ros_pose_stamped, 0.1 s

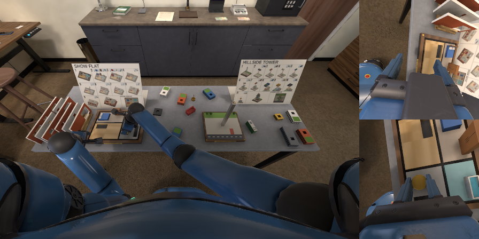R 486 327 63, 0 54 -84, 100 0 0, 36. L 368 474 133, 37 33 -87, 93 -7 37, 84. Base. Head 0 56. Camera 101 0 740, 56 0 -83, 0 -100 0
right_pose: {position: {x: 0.4858, y: 0.3273, z: 0.0635}, orientation: {x: -0.679, y: -0.677, z: -0.201, w: 0.199}}
right_gripper: {position: 0.0364}
left_pose: {position: {x: 0.3680, y: 0.4742, z: 0.1332}, orientation: {x: 0.683, y: 0.683, z: 0.257, w: 0.013}}
left_gripper: {position: 0.0837}
base: {forward: 0.0000, left: 0.0000, turn_left: 0.000}
head: {pan: -0.001, tilt: 0.977}

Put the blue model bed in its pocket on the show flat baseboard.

right_pose: {position: {x: 0.4859, y: 0.3274, z: 0.0581}, orientation: {x: -0.679, y: -0.677, z: -0.202, w: 0.199}}
right_gripper: {position: 0.0264}
base: {forward: -0.0002, left: 0.0002, turn_left: 0.001}
